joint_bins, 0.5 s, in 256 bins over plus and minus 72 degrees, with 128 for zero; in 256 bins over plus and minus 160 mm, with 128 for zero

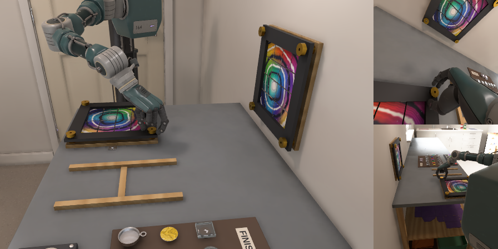R joints 71 55 -74 63 99 -52 -31, 664 -348 46, 0 1 -100, 85 52 1, 36, tips 14 22 124, 24 72 125, 7 73 125, -10 40 62, -22 40 56. Torso joints 660. Base. Camera 1305 -776 452, -66 59 -46, 66 75 2

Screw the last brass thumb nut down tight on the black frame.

130 129 129 129 127 125 130 94 128 128 128 128 128 128 128 128 128 128 128 130 128 128 131 128 128 128 128
